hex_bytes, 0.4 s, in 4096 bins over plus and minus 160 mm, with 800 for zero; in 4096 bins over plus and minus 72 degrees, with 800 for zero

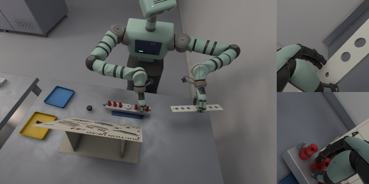R 60 681 372, 0 100 -3, 13 -3 -99, 13, tips 12 25 104, 20 51 105, 5 51 105. L 362 611 346, 3 93 -37, -8 37 93, 42, tips 13 -12 104, 20 -67 105, 5 -67 105. Base. Camera 1611, 5 81 58, 100 -6 0

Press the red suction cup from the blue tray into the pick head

7FC806829807801800FFF800800800800800800800800800800800800800800800AA6800800800800800800800800800800800800
